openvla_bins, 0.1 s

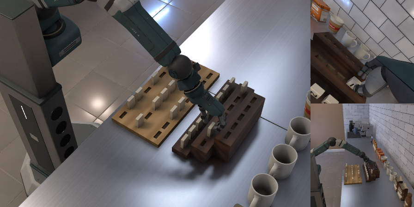R 185 63 1406, 5 66 75, 81 41 -42, 27, tips 15 26 124, 24 67 125, 6 68 125. Base. Camera 2099, -2 -65 -76

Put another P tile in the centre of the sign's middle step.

121 120 129 128 128 128 71 128 128 128 128 128 128 128 128 128 128 128 128
